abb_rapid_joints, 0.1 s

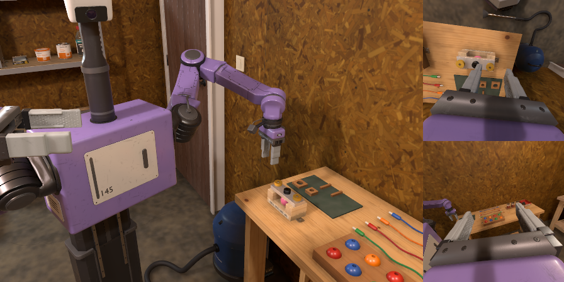R joints 145 98 84 130 127 53 -32, 368 -204 571, 52 85 -7, 86 -52 4, 94. L joints 56 142 112 132 84 86 -145, 214 520 196, -1 0 -100, -93 37 1, 50. Torso joints 814. Base. Camera 841 -365 757, -66 63 -42, 70 72 -2
T_ROB_R: MoveAbsJ [145.4,97.6,83.7,130.3,127.0,53.3,-31.5], vmax, fine, tool0;
T_ROB_R: g_MoveTo 94.0;
T_ROB_L: MoveAbsJ [56.2,142.1,111.6,131.9,84.2,86.3,-144.9], vmax, fine, tool0;
T_ROB_L: g_MoveTo 50.1;
Set_torso [813.7];
Set_base [0.0,0.0,0.0];

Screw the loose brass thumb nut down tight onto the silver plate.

Stop;
